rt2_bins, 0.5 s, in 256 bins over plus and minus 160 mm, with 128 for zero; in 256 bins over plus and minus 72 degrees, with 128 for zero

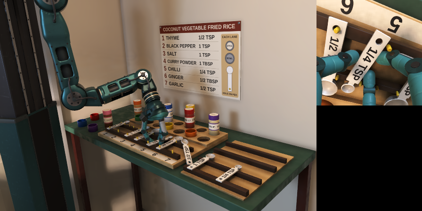R 366 116 40, 0 0 -100, -77 64 0, 27, tips 0 -25 152, 17 10 153, -18 10 153. Base. Camera 703 -850 479, -30 91 -28, 95 29 -7

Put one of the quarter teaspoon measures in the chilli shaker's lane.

0 122 132 141 128 128 135 214 128 128 128 128 128 128 128 128 128 128 128 128
